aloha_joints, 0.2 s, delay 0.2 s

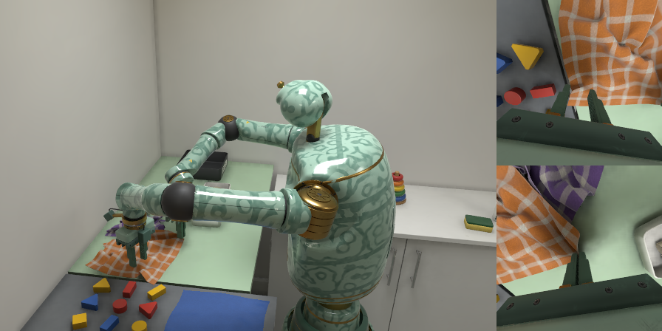R joints 107 14 -111 88 -110 84 61, 523 -44 34, 0 -1 -100, -23 -97 1, 2. L joints 115 21 -122 76 -93 78 3, 597 147 57, 0 -1 -100, -39 -92 1, 34. Torso joints 228. Base. Camera 128 1188 857, 13 -91 -40, -99 -15 3
[2.001, 0.363, -2.128, 1.325, -1.625, 1.370, 0.052, 0.31, 1.866, 0.250, -1.933, 1.532, -1.914, 1.463, 1.067, 0.02, 0.228, 0.000, 0.000, 0.000]

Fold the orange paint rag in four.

[2.019, 0.397, -2.129, 1.450, -1.658, 1.342, 0.266, 0.31, 1.872, 0.281, -1.943, 1.567, -1.916, 1.453, 1.019, 0.00, 0.228, 0.000, 0.000, 0.000]
